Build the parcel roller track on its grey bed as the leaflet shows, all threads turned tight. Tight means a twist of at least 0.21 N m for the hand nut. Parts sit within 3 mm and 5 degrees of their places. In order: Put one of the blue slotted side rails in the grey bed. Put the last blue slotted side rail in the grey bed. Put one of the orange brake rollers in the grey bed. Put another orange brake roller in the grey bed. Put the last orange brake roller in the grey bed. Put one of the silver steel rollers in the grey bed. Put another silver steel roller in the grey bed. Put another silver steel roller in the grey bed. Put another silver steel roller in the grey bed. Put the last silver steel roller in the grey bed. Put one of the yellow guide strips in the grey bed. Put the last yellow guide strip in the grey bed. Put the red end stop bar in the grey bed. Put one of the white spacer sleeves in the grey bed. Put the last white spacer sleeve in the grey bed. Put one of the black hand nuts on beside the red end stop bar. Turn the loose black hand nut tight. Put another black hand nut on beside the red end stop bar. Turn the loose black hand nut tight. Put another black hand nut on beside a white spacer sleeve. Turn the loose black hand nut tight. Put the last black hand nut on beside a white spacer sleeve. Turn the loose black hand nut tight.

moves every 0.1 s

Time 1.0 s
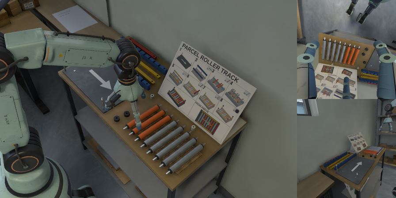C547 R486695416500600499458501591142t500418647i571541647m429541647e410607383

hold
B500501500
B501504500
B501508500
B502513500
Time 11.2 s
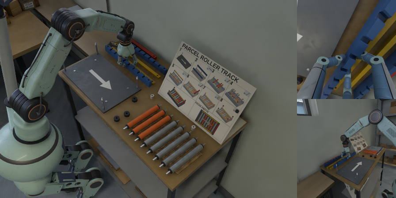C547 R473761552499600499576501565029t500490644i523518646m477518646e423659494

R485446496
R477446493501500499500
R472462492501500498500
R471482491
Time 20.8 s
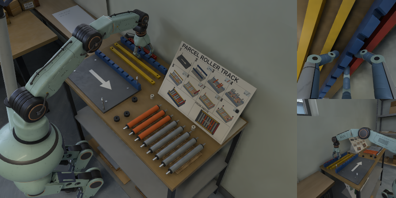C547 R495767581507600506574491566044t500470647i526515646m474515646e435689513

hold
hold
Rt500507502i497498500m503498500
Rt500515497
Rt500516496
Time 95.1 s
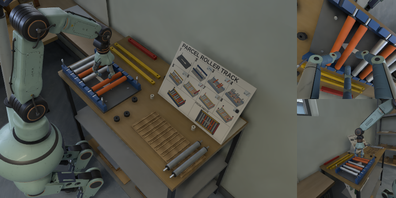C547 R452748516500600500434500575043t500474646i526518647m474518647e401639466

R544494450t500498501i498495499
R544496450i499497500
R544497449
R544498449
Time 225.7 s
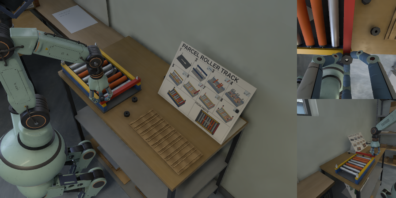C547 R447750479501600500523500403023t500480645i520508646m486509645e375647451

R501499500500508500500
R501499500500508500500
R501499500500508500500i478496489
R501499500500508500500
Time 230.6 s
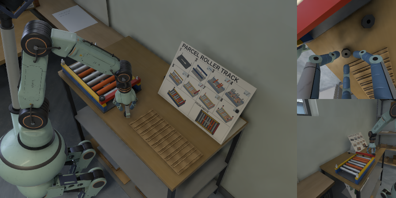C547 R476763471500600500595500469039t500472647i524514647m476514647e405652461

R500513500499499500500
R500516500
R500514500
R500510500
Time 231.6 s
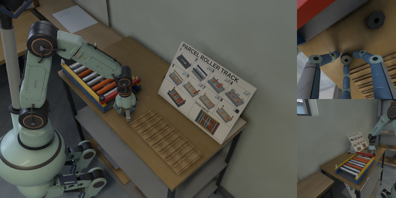C547 R476770471500600500595500470037t500473647i523513647m477513647e409653462

Rt500505500i495497500m505497500
Rt500505500i495497500m505497500
Rt500505500
Rt500503499i495497498m504498498
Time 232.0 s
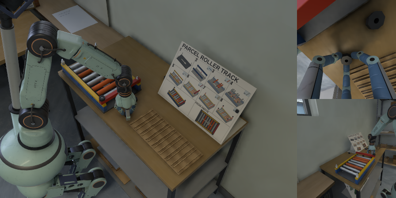C547 R476770471500600500595500470026t500479647i519511647m482510647e409653462

Rt500505497i491495495m508496495
Rt500508496i488493494m511493494
Rm510494495
Ri490494495
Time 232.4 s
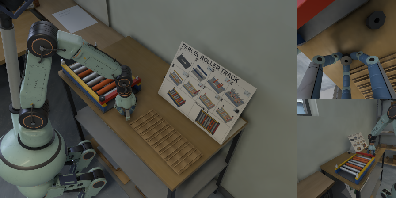C547 R476770471500600500595500470024t500479646i517510646m483509646e409653462

hold
hold
R500494501500498500500
R501487503500493500500
R503481508500480500500
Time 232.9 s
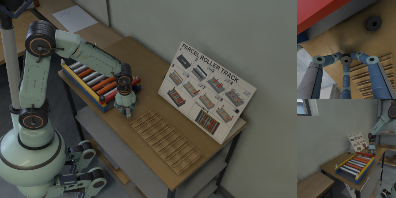C547 R477766472500600500598500478023t500479646i517510646m483509646e408653462

R504478513500467500500
R505478518500457500500
R506479520500450500500
R507481522500447501500
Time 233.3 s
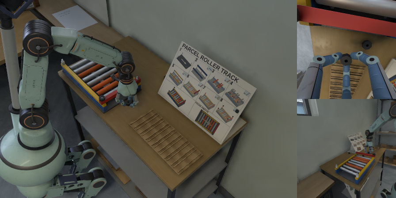C547 R479757480500600499590501544023t500479646i517510646m483509646e405652462

R506483522500446501500
R506484522501446500500
R506485522501446500500
R506486523500446500500
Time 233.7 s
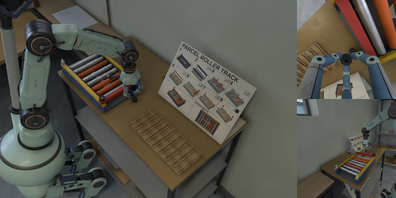C547 R482750489499600499530501595023t500479646i517510646m483509646e406653463

R505487522500447500500
R505488522500447500500
R505488522500447500500i491493495m508494496
R505489521501447500500
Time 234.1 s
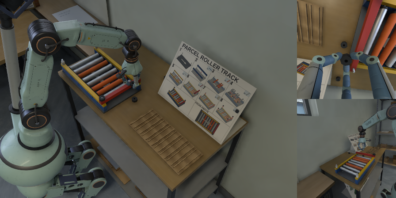C547 R484744499500600498452502588023t500479646i517510646m483509646e409654465

R504491521501446500500
R504492521500446500500
R504492521500446500500
R505495520501447500500
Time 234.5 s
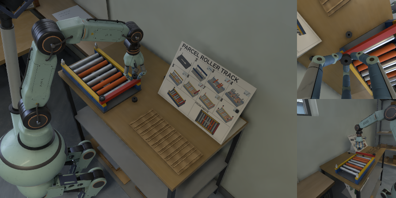C547 R486741508500600498403500525023t500479646i517510646m483509646e412655468

R504498519501451500500
R504501516500459500500
R503505511500469499500
R501510506501482499500
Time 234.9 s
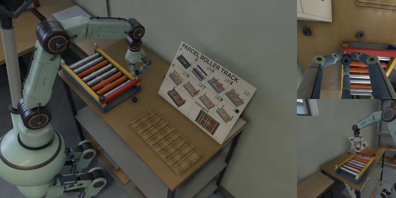C547 R487742514501600499404500470023t500479646i517510646m483509646e415657471

R500512502501493500500
R500508501500498500500
hold
hold
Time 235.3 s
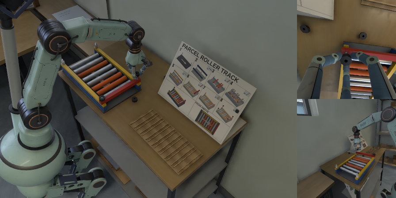C547 R487745515501600499406501467023t500479646i517510646m483509646e416658472

hold
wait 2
R501500500501500499500
R501501501501500498500
R500503500
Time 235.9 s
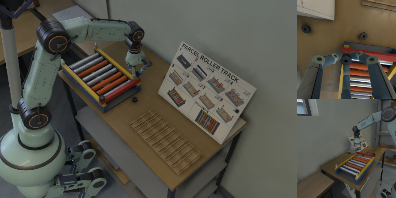C547 R488745515502600500406502467023t500479646i517510646m483509646e415657471

R500505500t500509496
R501505500
R500505500
R500505500
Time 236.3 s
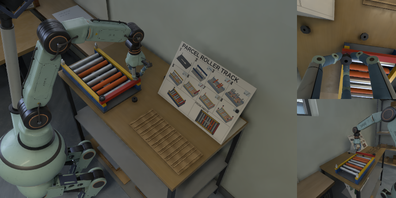C547 R488747515503600500406503467023t500479646i517510646m483509646e415658472

R500499500
hold
hold
hold
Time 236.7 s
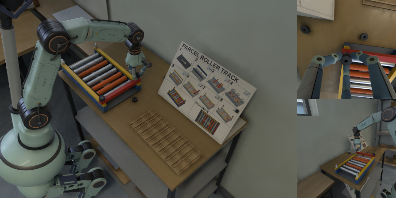C547 R488746515503600500406503467023t500479646i517509646m483509646e415658471

hold
hold
R500502500
hold
R500502501
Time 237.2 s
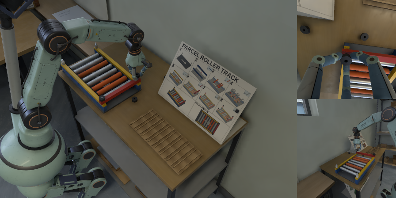C547 R488747515503600500406502467023t500479646i517509646m483509646e416658472

hold
R499500501
hold
hold
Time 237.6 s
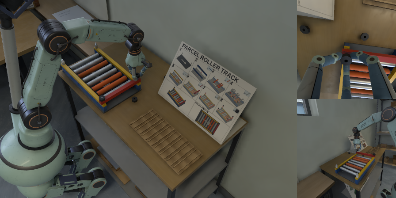C547 R488747515503600500406503467023t500479646i518509646m484509646e416658472

R499500500
hold
R500500500m507495497
hold
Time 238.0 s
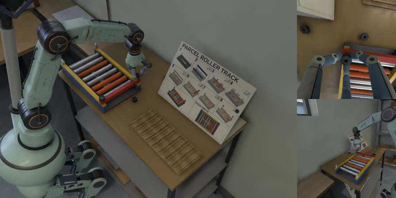C547 R488747515503600500406503467024t500479646i518509646m483509646e416658472

hold
hold
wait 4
R499501501
R499503501
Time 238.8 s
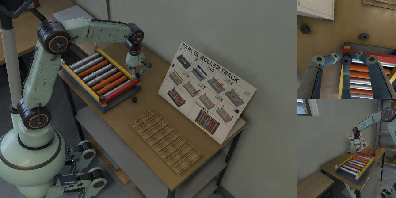C547 R488747515503600500406503467023t500479646i518509646m484509646e416658472

R500505501
R500505500
R499504500t500510496i491494496m506494497
hold
R500500500
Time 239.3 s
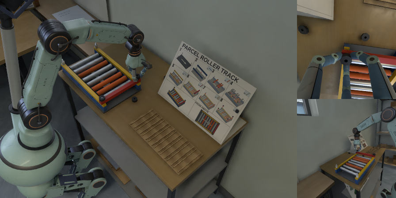C547 R488749515503600500406503467023t500479646i518509646m484509646e416658472

R500500501
hold
hold
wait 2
R499500501501504500500
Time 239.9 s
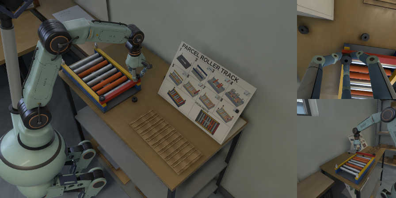C547 R488749515503600500406502467024t500479646i518509646m484509646e416658472

R499500501501525500500t500514494i485491493m511491494
R500500502501547501500t500516492i482490491m513489492
R500501502500557502500
R501501502500560502500
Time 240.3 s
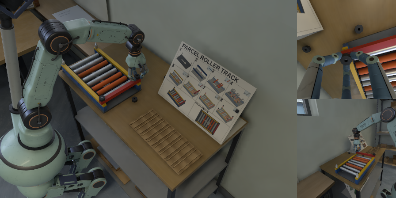C547 R488749515502600499403502524023t500479646i518508646m484509646e417658472

R501500502500560502500
R501501502500561501500
R501501501500561501500
R501501501500561501500
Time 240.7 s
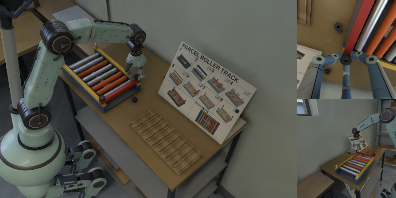C547 R488749515500600499458501591022t500479646i517508646m484508646e418659473

R501501500500561500500
R500501500500560500500
R500501499501560500500
R500501499501560500500
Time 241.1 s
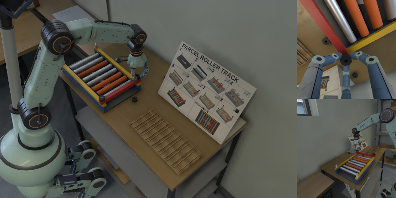C547 R488749515500600499545501589022t500480646i516509646m483508646e418659473

R500501499500560500500
R499501499500560501500
R499501499500561501500
R498501499500560500500m514488492
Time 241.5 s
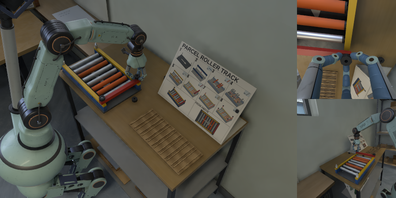C547 R488749515500600500598500519022t500480645i516510646m483509646e418659473

R498501499500559500500
R497501499501560500500
R497501500501560501500
R497501500500559501500
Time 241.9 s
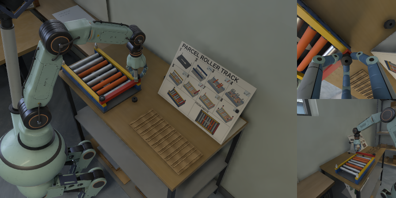C547 R488749514501600501576500435023t500481645i517510646m484509646e417658472

R497501501500559501500i484488490
R497501501500560500500
R497501501500560500500
R497501502500560501500
